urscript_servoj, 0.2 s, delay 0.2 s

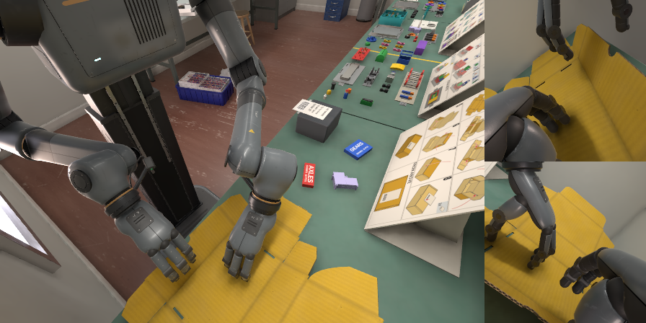R joints -36 21 -30 130 -24 -47 36, 379 -184 868, 19 0 -98, 98 1 19, 72, tips 17 2 124, 27 88 125, 6 93 124, -17 92 121. L joints 23 14 -47 90 45 -62 -30, 476 -74 818, -1 -1 -100, -19 98 -1, 73, tips 17 -2 123, 28 -91 125, 6 -92 124, -17 -91 121. Torso joints 739. Base. Camera 636 -210 1347, -49 47 -73, 74 67 -6
servoj([-0.6199, 0.3706, -0.5182, 2.2682, -0.4187, -0.8236, 0.6285]) # right
rq_move(65) # right
set_thumb([0.017, 0.002, 0.124]) # right
set_index([0.027, 0.088, 0.125]) # right
set_middle([0.006, 0.093, 0.124]) # right
set_ring([-0.017, 0.092, 0.121]) # right
servoj([0.4046, 0.2431, -0.8192, 1.5786, 0.7867, -1.0826, -0.5298]) # left
rq_move(62) # left
set_thumb([0.017, -0.002, 0.123]) # left
set_index([0.028, -0.091, 0.125]) # left
set_middle([0.006, -0.092, 0.124]) # left
set_ring([-0.017, -0.091, 0.121]) # left
set_torso([0.739])
set_base([0.000, 0.000, 0.0000])

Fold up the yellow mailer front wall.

servoj([-0.5783, 0.3780, -0.5043, 2.2077, -0.3780, -0.8003, 0.6212]) # right
rq_move(114) # right
set_thumb([0.017, 0.011, 0.124]) # right
set_index([0.027, 0.080, 0.125]) # right
set_middle([0.006, 0.083, 0.124]) # right
set_ring([-0.016, 0.080, 0.121]) # right
servoj([0.4063, 0.2381, -0.8227, 1.5486, 0.8026, -1.0724, -0.5492]) # left
rq_move(58) # left
set_thumb([0.017, -0.003, 0.124]) # left
set_middle([0.006, -0.096, 0.125]) # left
set_base([0.000, 0.000, 0.0001])
